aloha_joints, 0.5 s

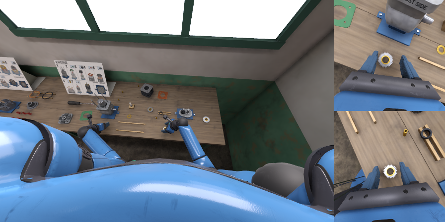R joints -26 -3 95 24 -70 130, 418 48 34, 16 51 -85, 95 -30 0, 56. L joints 56 0 92 26 -67 131, 400 537 40, 56 13 -82, 22 -98 0, 62. Torso joints 801. Base. Head 5 60. Camera 97 6 860, 50 4 -87, 9 -100 0
[0.984, -0.008, 1.603, 0.445, -1.163, 2.292, 0.66, -0.462, -0.049, 1.650, 0.419, -1.221, 2.268, 0.60, 0.801, 0.000, 0.000, 0.000, 0.086, 1.047]

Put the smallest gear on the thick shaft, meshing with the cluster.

[0.984, -0.008, 1.603, 0.446, -1.164, 2.292, 0.66, -0.462, -0.042, 1.596, 0.426, -1.178, 2.247, 0.60, 0.801, 0.000, 0.000, 0.000, 0.086, 1.045]
